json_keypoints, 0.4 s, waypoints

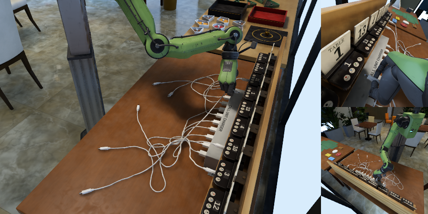R 478 -488 918, 27 -1 -96, -61 -78 -16, 0, tips 17 35 106, 19 55 108, 7 45 63, -10 42 56. Base. Camera 5 -1206 1536, 18 74 -65, 97 -23 1
{"arm": {"points": [446.2, -486.3, 1033.8, 484.2, -480.2, 919.7, 472.0, -495.7, 916.6], "thumb": [17.3, 35.1, 105.6], "index": [18.7, 55.1, 107.8], "middle": [6.8, 44.6, 62.8], "ring": [-10.0, 42.5, 56.3]}, "base": [0.0, 0.0, 0.000]}

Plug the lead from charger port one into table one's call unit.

{"arm": {"points": [452.9, -490.6, 1034.2, 490.5, -483.5, 920.1, 477.9, -499.3, 916.7], "thumb": [19.6, 51.6, 95.8], "index": [22.8, 38.2, 95.3], "middle": [6.8, 44.6, 62.7], "ring": [-10.0, 43.5, 55.3]}}
